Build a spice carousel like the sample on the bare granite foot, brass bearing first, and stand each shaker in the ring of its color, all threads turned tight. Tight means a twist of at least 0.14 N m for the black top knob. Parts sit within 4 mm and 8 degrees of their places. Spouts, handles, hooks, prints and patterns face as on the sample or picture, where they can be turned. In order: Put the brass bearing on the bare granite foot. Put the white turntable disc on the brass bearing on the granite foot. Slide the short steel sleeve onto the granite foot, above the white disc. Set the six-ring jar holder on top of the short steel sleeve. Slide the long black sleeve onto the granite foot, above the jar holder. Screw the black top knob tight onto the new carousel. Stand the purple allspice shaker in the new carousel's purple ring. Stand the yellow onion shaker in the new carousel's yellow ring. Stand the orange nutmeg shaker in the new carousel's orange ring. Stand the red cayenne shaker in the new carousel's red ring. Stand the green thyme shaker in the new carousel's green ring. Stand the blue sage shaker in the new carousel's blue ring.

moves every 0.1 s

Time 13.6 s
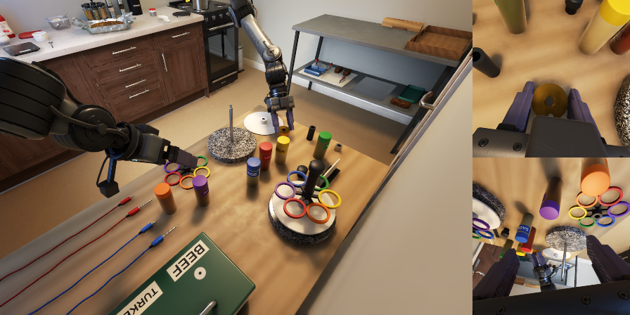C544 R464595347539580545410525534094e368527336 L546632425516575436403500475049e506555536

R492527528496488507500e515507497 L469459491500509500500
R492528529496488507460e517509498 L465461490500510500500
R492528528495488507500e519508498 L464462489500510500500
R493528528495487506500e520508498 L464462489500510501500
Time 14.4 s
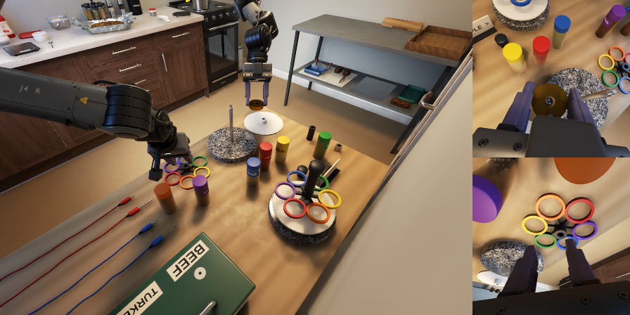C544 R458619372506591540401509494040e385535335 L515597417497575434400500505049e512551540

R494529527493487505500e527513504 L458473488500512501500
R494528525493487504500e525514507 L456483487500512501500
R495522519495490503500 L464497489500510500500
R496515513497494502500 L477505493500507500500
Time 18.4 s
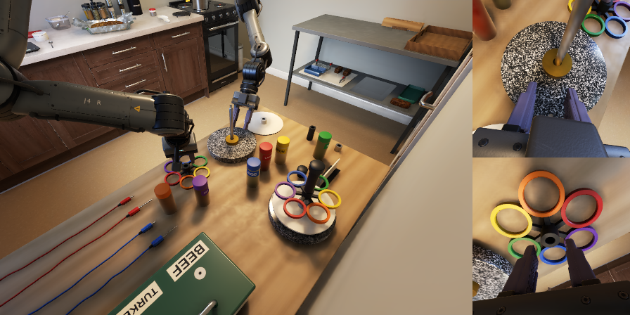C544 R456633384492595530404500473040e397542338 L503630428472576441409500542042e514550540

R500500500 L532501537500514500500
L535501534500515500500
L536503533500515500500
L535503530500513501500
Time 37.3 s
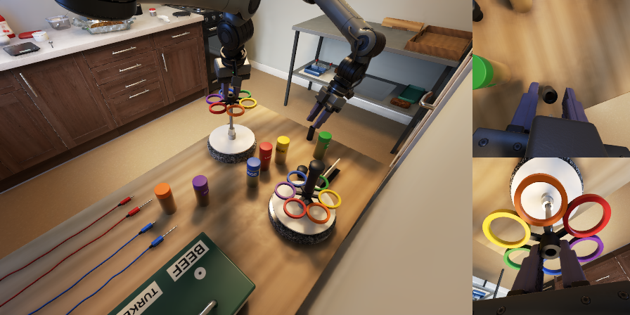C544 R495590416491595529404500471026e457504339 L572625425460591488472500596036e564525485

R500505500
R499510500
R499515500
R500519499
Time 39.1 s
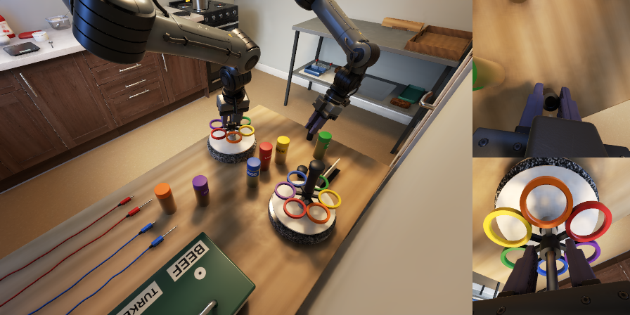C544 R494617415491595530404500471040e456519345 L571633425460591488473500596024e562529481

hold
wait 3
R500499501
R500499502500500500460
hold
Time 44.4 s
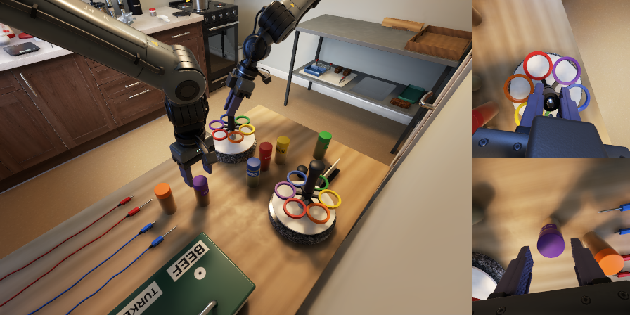C544 R474614351500600500430500428054e425498321 L493604414460591489473500596023e563527480

hold
hold
L500501500
hold
hold
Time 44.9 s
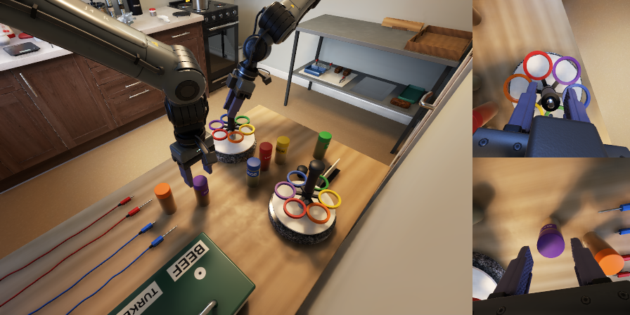C544 R474615351500600500430500428054e425498321 L493604414459591489473500596040e562527481

hold
hold
hold
L501499500
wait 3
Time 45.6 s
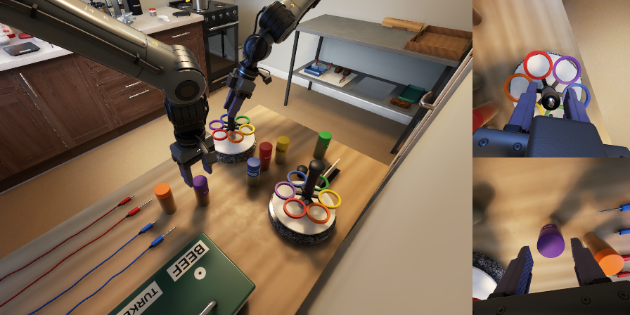C544 R474615351500600500430500428054e425498321 L493604414459591489473500596040e563527481

L506491501500499499500
L515482501500497498508
L530481498502494495500
L542486493503492493500
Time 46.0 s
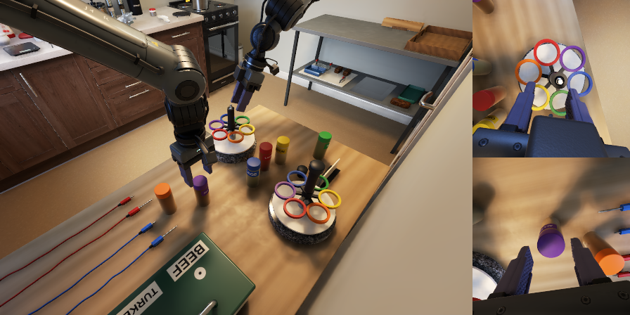C544 R474615351500600500430500428054e425498321 L503597413465593488466500594048e565523482

L547497485503491493500e506485496
L547509480504490492500e503490488
L544515476504489492500
L542516473504490492500
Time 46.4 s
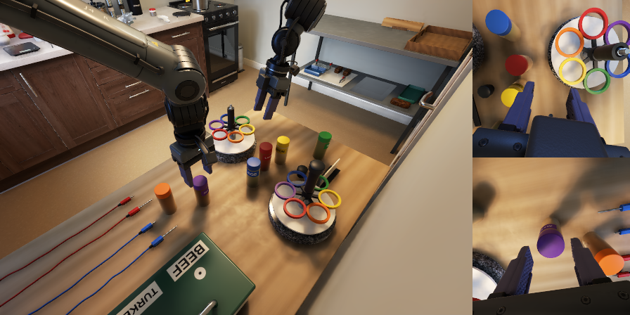C544 R474615351500600500430500428054e425498321 L523601403478597488452500588048e566518478

L542516472504490492500
L541516471504490493500
L539516470505490493500
L538517469505490493500
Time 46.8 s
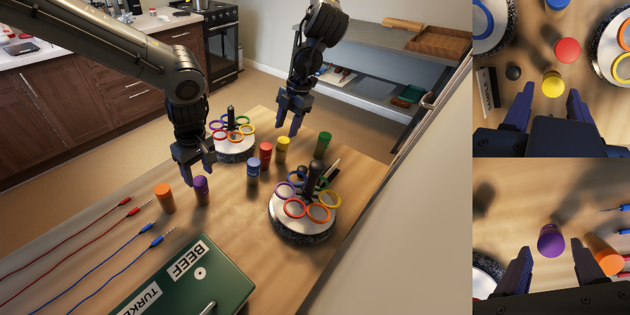C544 R474615351500600500430500428054e425498321 L540608390490599493439499579048e563518465

L535522470505490493500
L532528473505491494500
L524536478504493495500
L517541484502495496500
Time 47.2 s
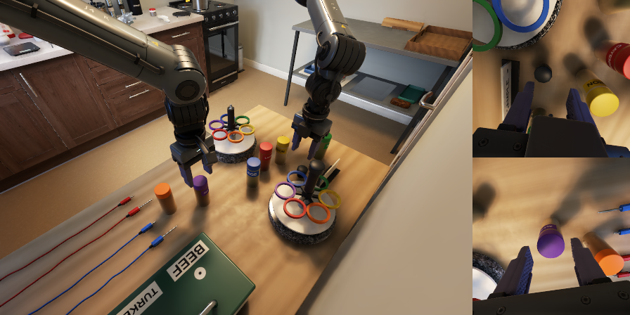C544 R474614350500600500430500428054e425498321 L552620380497600499431499572048e553521447

L510536490501497497500
L506525495
L502512498500500499500
L500504500
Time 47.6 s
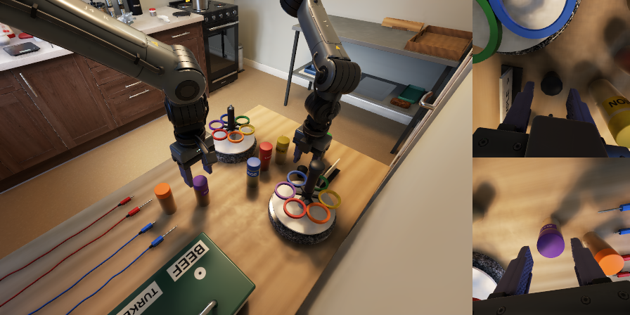C544 R474615351500600500430500428054e425498321 L555631377500600500429500570048e545525440

hold
hold
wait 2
L500513500
L499524500
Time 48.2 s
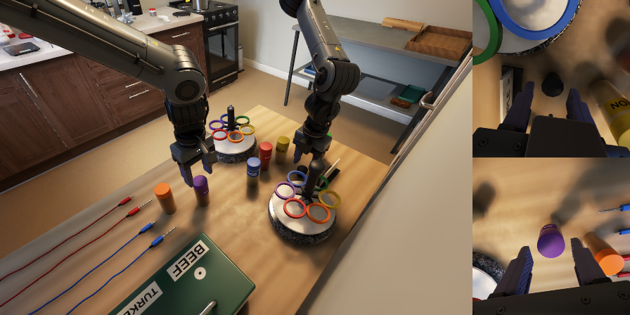C544 R474614351500600500430500428054e425498321 L555633377500600500429500570048e543526439

L498521501
L500512500
L502505500
L500502500
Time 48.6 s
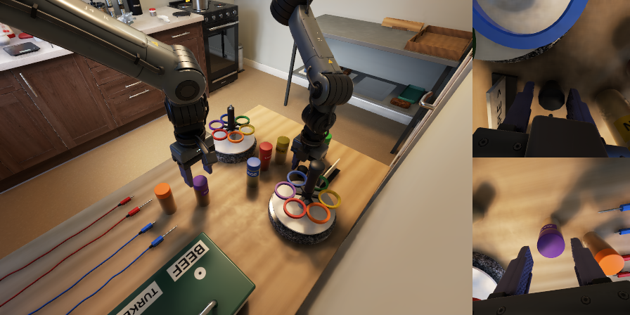C544 R474614351500600500430500428054e425498321 L555639377500600500429500570048e538529436

hold
L500500500500500500460
L500500500500500500460
L500500500500500500460
hold
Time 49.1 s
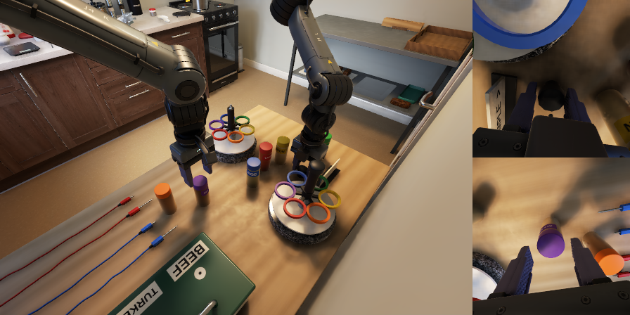C544 R474615351500600500430500428054e425498321 L555640377500600500429500570036e538529436

L500500500500500500460
hold
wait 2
L499489501500499500500
L497476502
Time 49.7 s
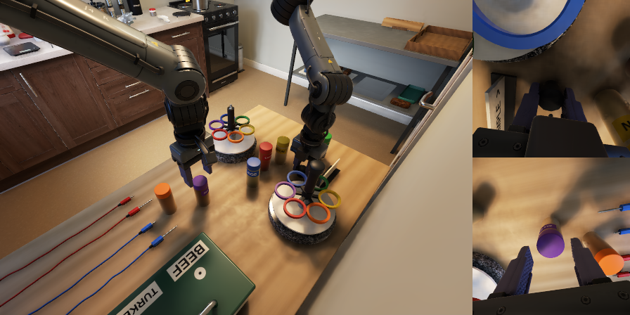C544 R474615351500600500430500428054e425498321 L554638377500600500428500570034e540529438

L494462504500497500500e530482520
L488453507500495501500
L482451511500493501500
L477454514501492500500e522483520
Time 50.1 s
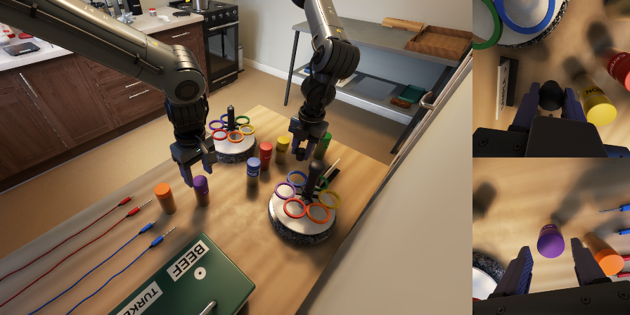C544 R474615351500600500430500428054e425498321 L549619380500600499423501564034e553521448

L469462518501489500500e519478514
L462470521500486501500e516476510
L458477525501484501500e512476506
L456480526501484501500e509475501
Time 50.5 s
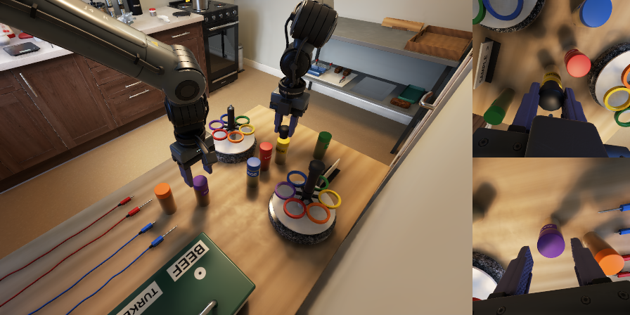C544 R474614351500600500430500428054e425498321 L534604389501600499412501548034e561511453

L455481526501484501500e506473496
L456482527501484501500e503471491
L456482526500483501500e498470485
L455481526501483501500e495469481
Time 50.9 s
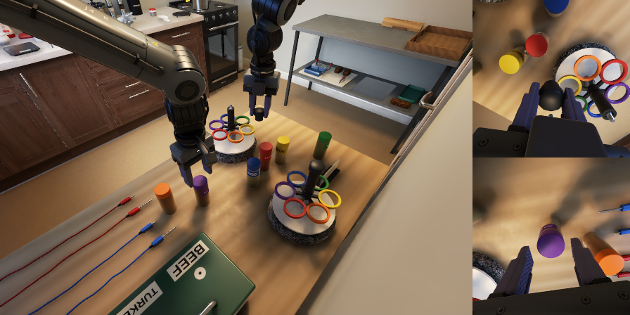C544 R474615351500600500430500428054e425498321 L515596401500600499403501525034e562499450

L455483527501483501500e492476480
L457487526501484500500e489490480
L466493520500488500500e489494482
L477497513500492500500e491490484
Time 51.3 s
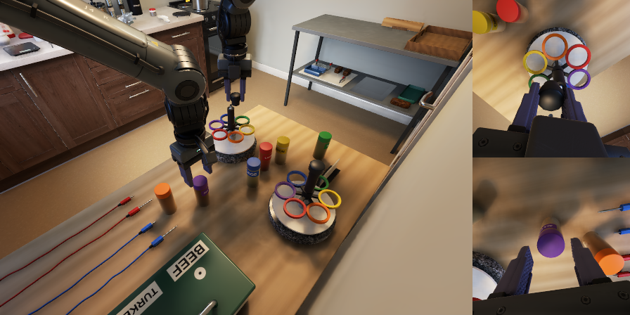C544 R474615351500600500430500428054e425498321 L498590412500600499400500503034e558492441

L489499506e494493490
L496500502501498501500e498497497
Le501500501
L501500499500500500500
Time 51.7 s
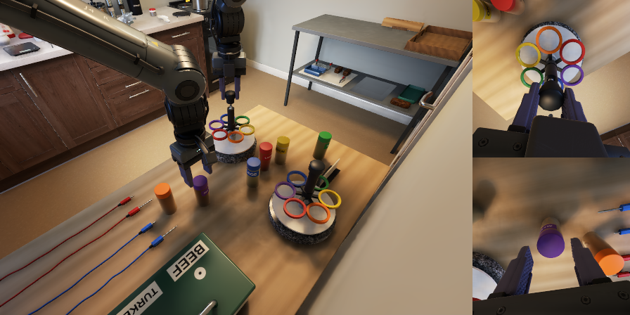C544 R474615351500600500430500428054e425498321 L495590414500600500400500498034e556490439

hold
L500501500
L500504500
L501507501
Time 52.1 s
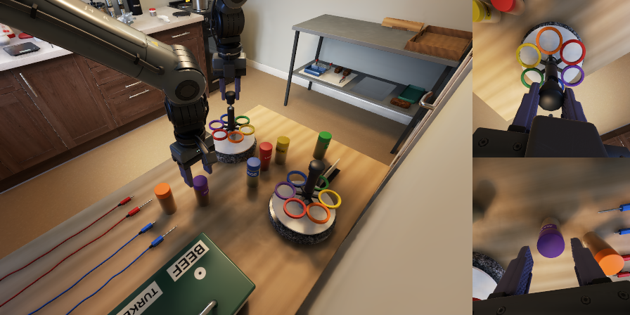C544 R474614351500600500430500428054e425498321 L495591414500600500400500499034e556491439

L501509501
L500509500
L500506500
L500504500500504500500
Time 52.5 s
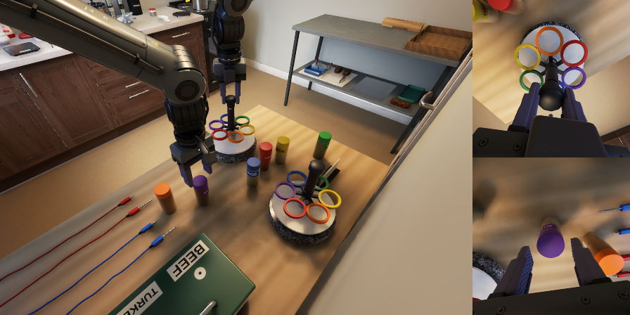C544 R474615351500600500430500428054e425498321 L495594414500600500400500499034e556494439

L500502500500522500500
L500501500500542500500e499490496
L501501500500551500500
L501501500500553500500
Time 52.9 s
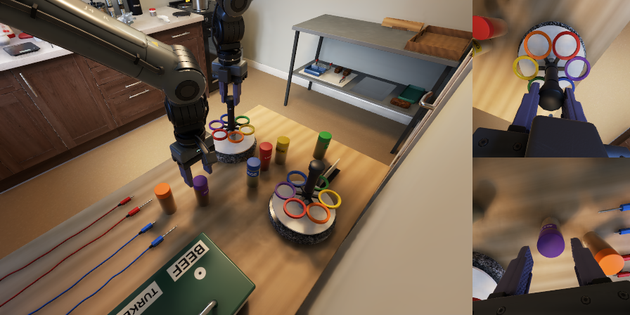C544 R474615351500600500430500428054e425498321 L495594414500600500413500549034e555490438

Re500499500 L501501500500553500500e496489494
L501501500500553500500
L501501500500553500500
L501501500500552499500e494489492
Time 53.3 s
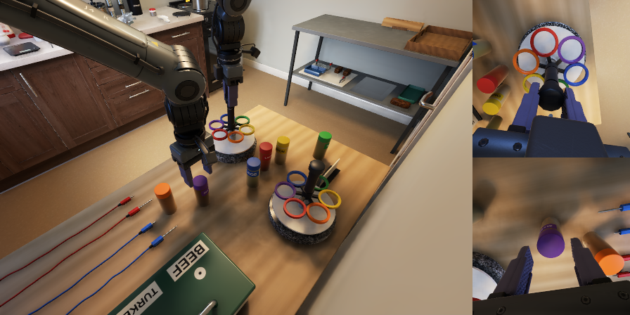C544 R474615351500600500430500428054e425498321 L495595414500600500475500597034e554486436

L501501500500552499500
L501501500500553500500e493487493
L501501500500553500500
L501501500500552499500
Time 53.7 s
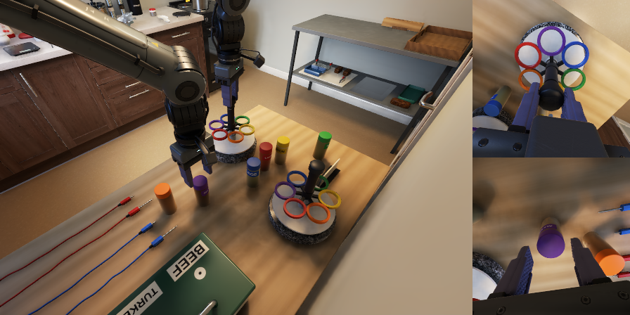C544 R474615351500600500430500428054e425498321 L495595414500600500552500585034e551480433

L501501500500552499500e493487493
L501501500500553500500
L501501500500553500500e491487493
L501501500500553499500e496493496
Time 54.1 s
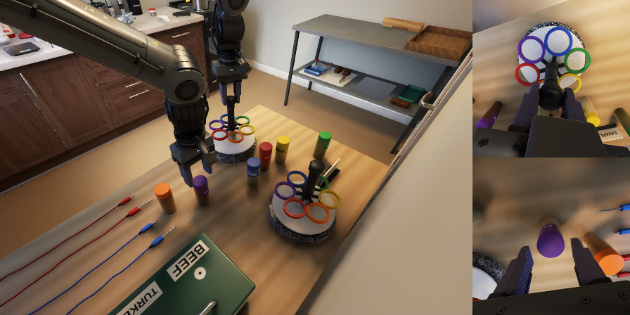C544 R474615351500600500430500428054e425498321 L495595414500600500597500522034e548475430

L501501500500552500500e499499499
L501501500500552500500
L500501500499553500500e500502500
L500501500500553500500e502503501
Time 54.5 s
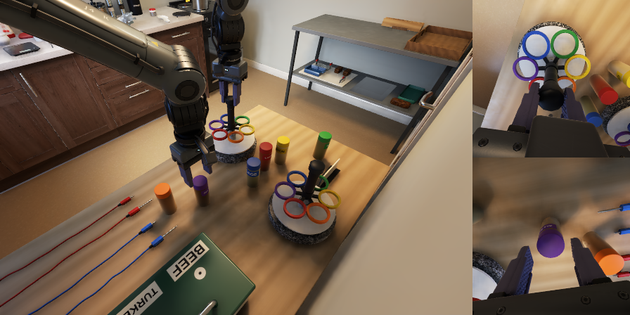C544 R474614351500600500430500428054e425498321 L495595414500600500584500446034e547474430

L500501500500552500500e499499499
L500501500500552500500e500503500
L500501500500553500500
L500500500500553500500e500500500
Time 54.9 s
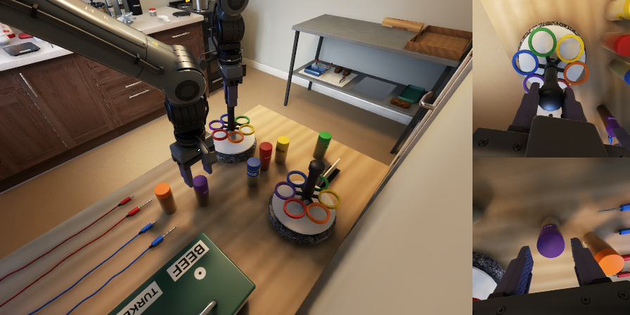C544 R474615351500600500430500428054e425498321 L495595414500600500520500402034e547474429

L500500500500553500500e500503500
L500500500500549500500
L500500500500530500500
L500500500500511500500
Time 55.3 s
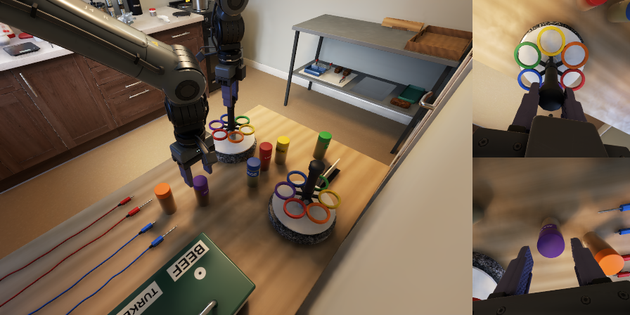C544 R474614351500600500430500428054e425498321 L495595414500600500456500410034e546473429

hold
hold
L500500500500500500510
L500500500500500500508
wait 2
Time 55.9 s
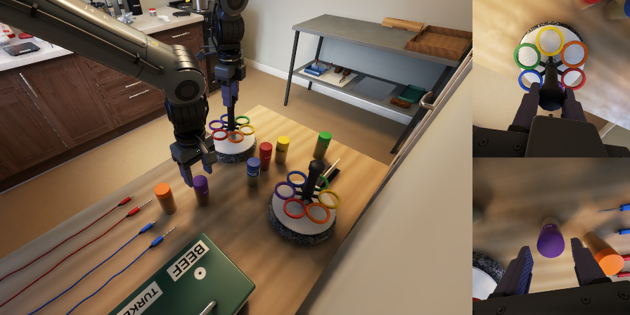C544 R474615351500600500430500428054e425498321 L495595414500600500454500411039e546473429

hold
hold
L500500500500496500500
L500500500500478500500
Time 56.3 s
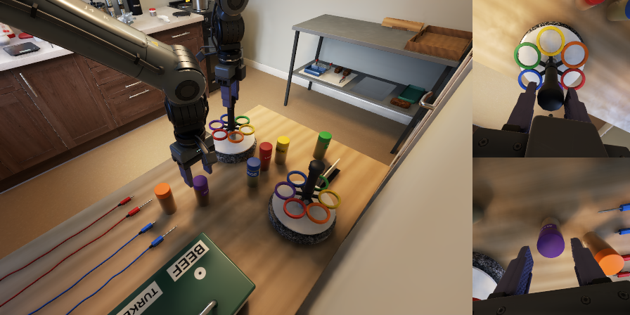C544 R474615351500600500430500428054e425498321 L495595414500600500460500408042e546473429

L500500500500460500500
L500500500500452500500
L500501500500450500500
L500501500500449500500e507511506
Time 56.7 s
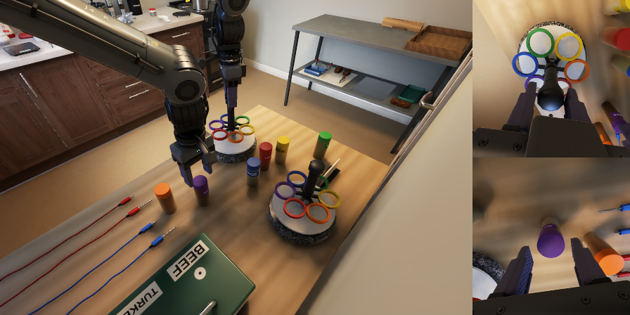C544 R474615351500600500430500428054e425498321 L495595414500600500531500405042e550478432

L500500500500450499500
L500500500500450499500
L500500500499450500500
L500500500499449500500
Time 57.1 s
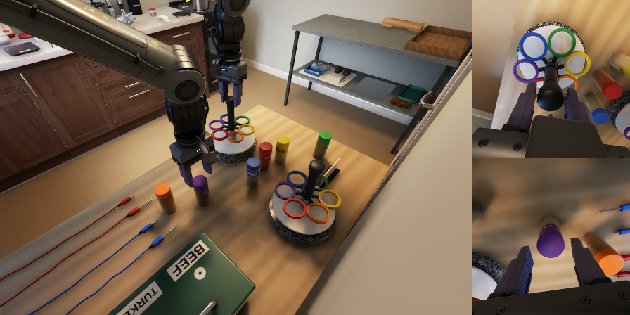C544 R474614351500600500430500428054e425498321 L495595414500600500588500453042e553484434

L500500500500450500500e503509504
L500500500500450500500
L501500499500450500500
L500501500500450500500
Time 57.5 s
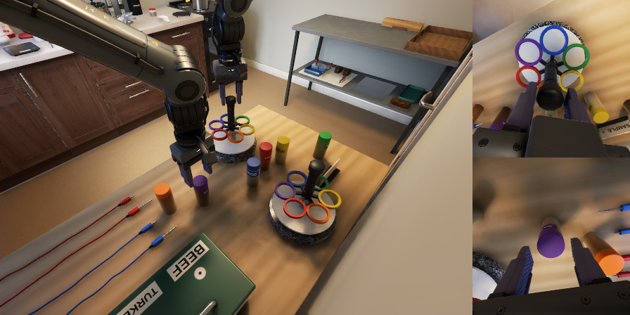C544 R474615351500600500430500428054e425497321 L495595414500600500596500528042e555488437

L500500500500450500500e503511505
L499500500500449500500
L500500500500449500500e503508504
L500500500500450500500
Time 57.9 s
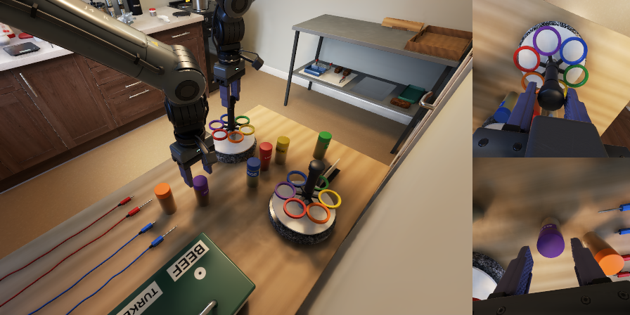C544 R474615351500600500430500428054e425498321 L495595414500600500549500587042e556493439

L500500500500450500500
L499500500500450500500
L500500500500450500500e500500500
L500500500500450500500e499493497
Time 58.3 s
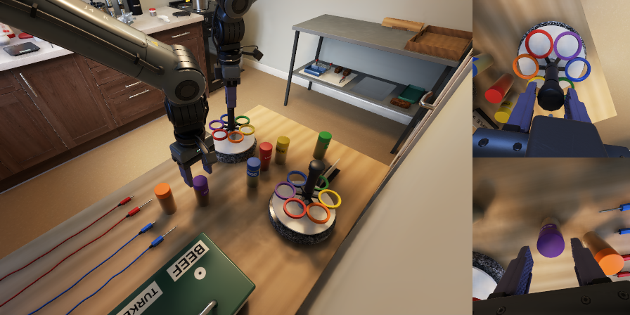C544 R474614351500600500430500428054e425498321 L495595414500600500476500597042e557496440

L500500500500450500500
L500500500500449500500e502506503
L500500500500453500500e500495498
L500500500500471500500
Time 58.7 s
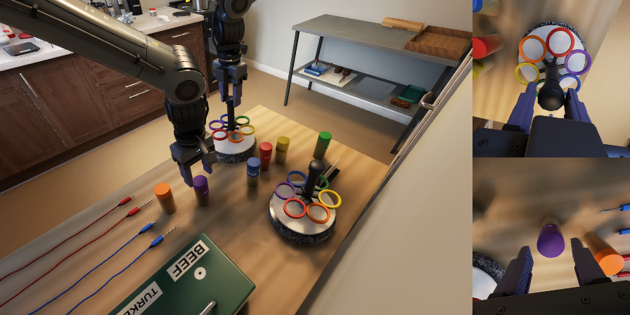C544 R474614351500600500430500428054e425498321 L495595414500600500419500558042e557495440

L500500500500490500500e500494498
hold
L500500500500500500460
L500500500500500500460
L500500500500500500460
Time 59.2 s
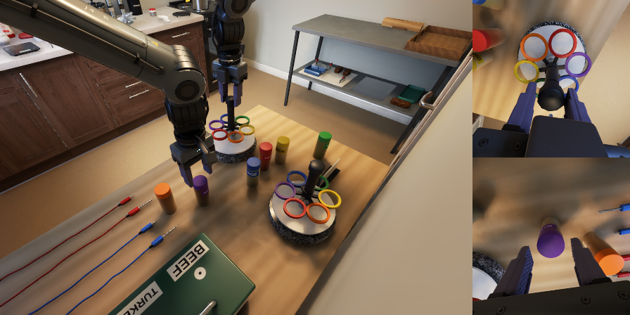C544 R474615351500600500430500428054e425498321 L495595414500600500416500555042e556494439

hold
L500500500500500500462
hold
hold
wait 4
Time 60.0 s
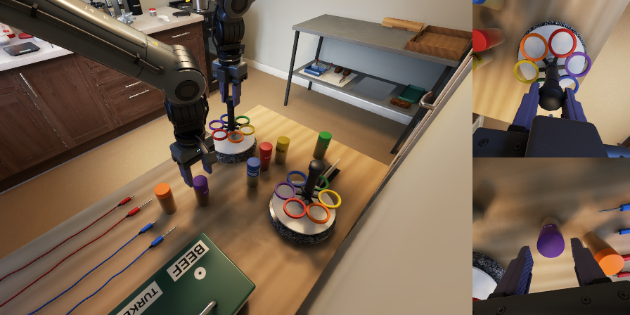C544 R474615351500600500430500428054e425498321 L495595414500600500416500555034e556494439

L500500499500522500500
L500500499500543500500
L500500499500550500500
L500500500500550500500e497486494
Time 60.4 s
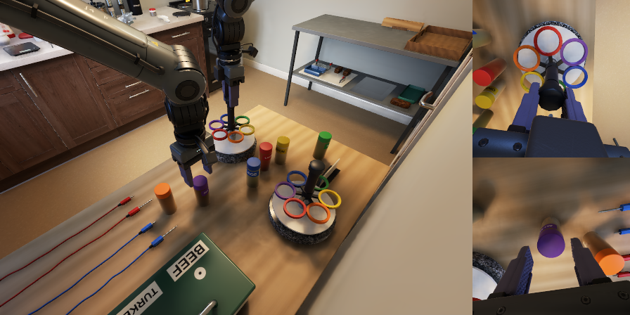C544 R474615351500600500430500428054e425498321 L495595414500600500463500593034e556492438

L500500500500550500500
L500500500500551500500
L500500500500551500500
L500499500500550500500e495488493
